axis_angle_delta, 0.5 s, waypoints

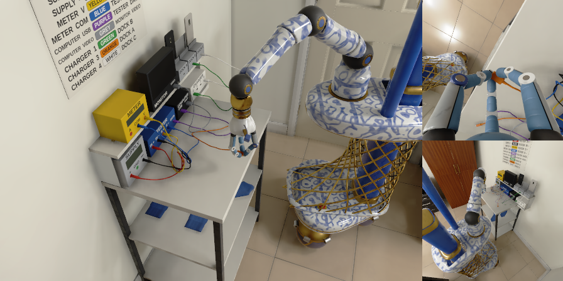R 487 406 913, -5 14 -99, 96 -28 -9, 11, tips 0 -11 144, 15 7 146, -13 5 146. Base. Camera 467 1266 1749, 11 -73 -67, -99 -11 -4

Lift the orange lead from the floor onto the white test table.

position: -7.0 1.7 -6.6; rotation: -0.91 -0.41 0.10 8.8; gripper: 0.0; thumb: 0.0 0.0 -0.1; index: -0.7 -0.1 -0.3; middle: 0.8 -0.1 -0.3
base: 0.0 0.0 0.0
